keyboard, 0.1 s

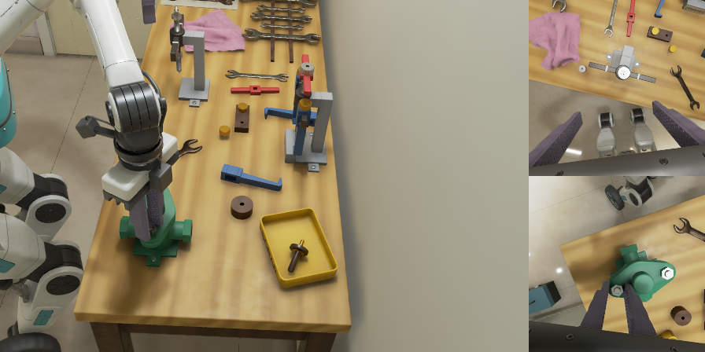R -141 760 583, 0 100 0, 47 0 88, 27. L -216 626 1076, 0 100 0, 37 0 -93, 128. Base. Camera 863, 5 73 68, 100 -7 0

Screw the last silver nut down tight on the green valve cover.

R> q12
